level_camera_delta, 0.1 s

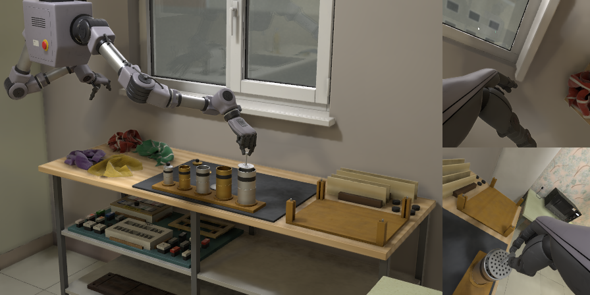R 101 735 2413, -1 100 0, 77 0 -64, 0, tips 15 36 124, 21 56 125, 5 45 63, -12 43 55, -28 40 51. L -612 685 3269, -21 81 56, -65 31 -69, 96, tips 15 12 123, 26 -105 124, 5 -106 125, -16 -106 122, -40 -102 103. Base. Camera 970, 0 28 96, 100 -1 0

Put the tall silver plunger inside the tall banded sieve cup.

R502506501499500498500t503510497i499490496m500499501r500500500l500500500 L500500500
